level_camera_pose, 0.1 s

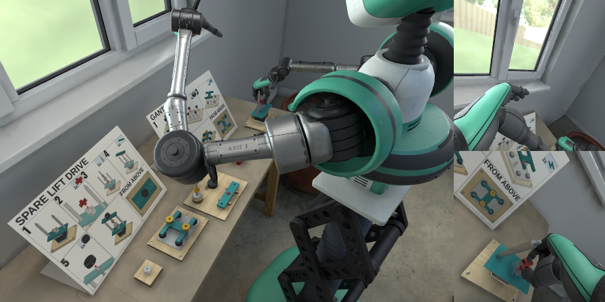R 161 727 1216, 11 98 15, -90 3 44, 3, tips 15 34 124, 16 59 125, 7 45 65, -10 43 58, -21 41 53. L -69 295 925, 49 54 69, 74 15 -65, 96, tips 15 12 123, 21 -106 124, 4 -106 125, -13 -107 122, -28 -104 102. Base. Camera 844, 0 65 76, 100 0 0
R540682554511598515410503544003t500500500i500500500m500500500r500500500l500500500 L483574481549554569574515435096t500500500i500500500m500500500r500500500l500500500 B500500500

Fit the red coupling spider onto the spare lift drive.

R540681554511598515410503544000t501506498i501494498m499500500
